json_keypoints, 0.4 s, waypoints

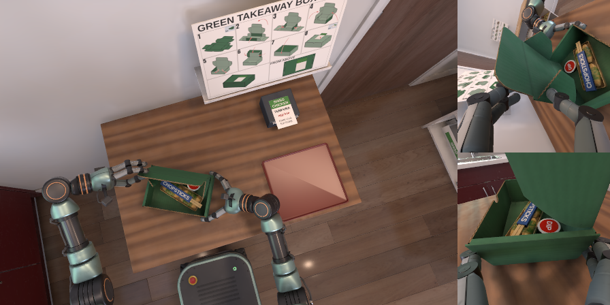R 513 -103 39, 38 77 -52, 90 -44 0, 126, tips 0 -83 140, 12 84 139, -12 82 141. L 622 69 214, 2 -92 -38, -27 36 -89, 40, tips 0 29 145, 12 -27 146, -12 -29 147. Base. Camera 423 -159 1147, 20 -5 -98, -25 -97 0
{"right": {"points": [468.1, -195.6, 101.4, 447.7, -71.1, 39.6, 578.8, -135.6, 38.9], "thumb": [0.0, -82.6, 139.8], "index": [11.5, 84.1, 139.1], "middle": [-11.5, 82.2, 140.9]}, "left": {"points": [619.3, 179.9, 260.0, 614.1, 80.0, 187.2, 630.3, 58.2, 241.1], "thumb": [0.0, 29.0, 144.8], "index": [11.5, -27.5, 146.2], "middle": [-11.5, -29.3, 146.6]}, "base": [0.0, 0.0, 0.000]}

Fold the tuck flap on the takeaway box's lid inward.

{"right": {"points": [493.6, -204.4, 101.4, 454.0, -84.6, 39.4, 593.7, -127.5, 39.6], "thumb": [0.0, -68.5, 145.9], "index": [11.5, 73.9, 143.8], "middle": [-11.5, 66.9, 146.7]}, "left": {"points": [598.5, 188.5, 273.8, 595.0, 100.4, 183.4, 619.9, 66.5, 249.5], "thumb": [0.0, 39.1, 145.8], "index": [11.5, -38.8, 146.3], "middle": [-11.5, -36.2, 146.6]}, "base": [-0.1, 0.2, 0.000]}
